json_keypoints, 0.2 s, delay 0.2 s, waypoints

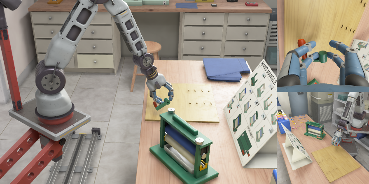R 713 -312 89, 38 -26 -89, 69 -56 46, 34, tips 19 -25 146, 18 25 147, -18 17 146, -18 -18 146. Base. Camera -551 -1165 947, 68 55 -47, 63 -78 -1
{"arm": {"points": [667.3, -280.7, 195.5, 694.2, -296.2, 76.4, 731.7, -326.8, 101.3], "thumb": [18.7, -25.3, 146.2], "index": [18.4, 25.2, 147.0], "middle": [-18.4, 17.5, 145.8], "ring": [-18.4, -18.4, 146.2]}, "base": [0.0, 0.0, 0.000]}

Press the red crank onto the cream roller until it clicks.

{"arm": {"points": [632.8, -307.3, 192.9, 679.4, -333.2, 81.9, 718.4, -350.7, 115.8], "thumb": [18.8, -25.4, 147.2], "index": [18.4, 25.3, 147.0], "middle": [-18.4, -0.2, 138.9], "ring": [-18.4, -0.4, 139.2]}, "base": [-0.3, -0.3, 0.000]}
